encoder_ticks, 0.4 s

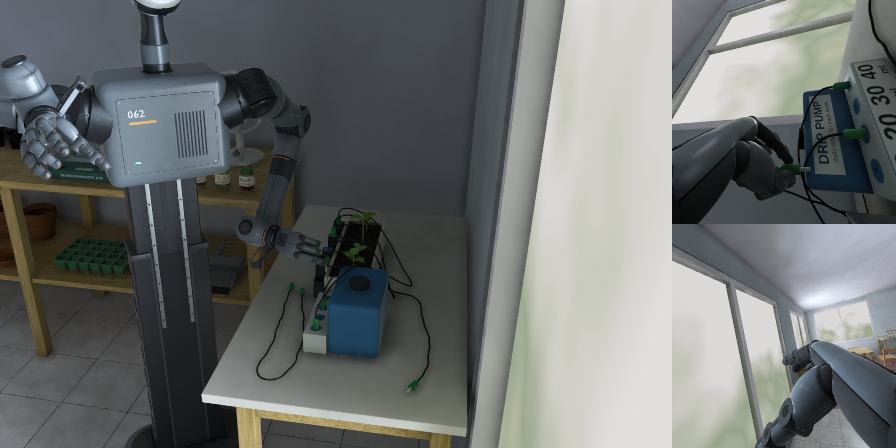R joints -52 100 76 139 -136 46 -56, 504 -207 636, 72 50 -47, 69 -58 44, 96, tips 17 -13 122, 29 106 123, 6 107 125, -18 107 121. L joints -51 46 -41 106 -98 -86 86, 180 355 174, 33 87 -36, -89 16 -43, 0, tips 17 -35 123, 25 -59 124, 6 -45 63, -14 -43 56. Torso joints 849. Base. Camera 1576 -243 997, -82 37 -43, 41 91 1
1461,3185,2913,3625,500,2572,1413,96,17,-13,122,29,106,123,6,107,125,-18,107,121,1471,2574,1585,3251,934,1067,3023,0,17,-35,123,25,-59,124,6,-45,63,-14,-43,56,849,0,0,2048

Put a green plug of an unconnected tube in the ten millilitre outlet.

1461,3184,2913,3625,499,2571,1414,96,17,-13,122,29,106,124,6,107,125,-18,107,121,1500,2568,1573,3210,941,1115,2971,0,20,-50,119,24,-44,119,6,-45,63,-14,-43,56,849,0,0,2048
